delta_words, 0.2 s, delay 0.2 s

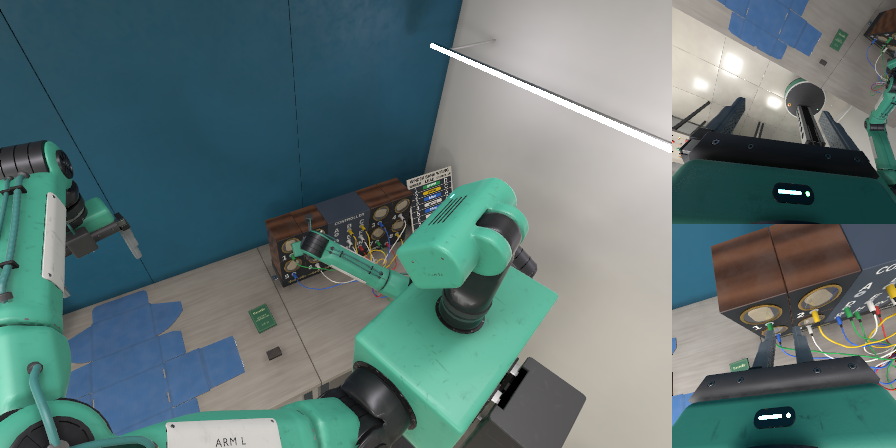R -105 1004 898, -23 74 63, 94 0 35, 26. L -400 504 395, 0 100 0, 71 0 70, 110. Base. Camera 1283, 1 70 71, 100 -1 0

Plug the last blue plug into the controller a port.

R right 103 down 11 away 22 tipnear 2 cw 13 L right 2 up 1 away 1 tipaway 0
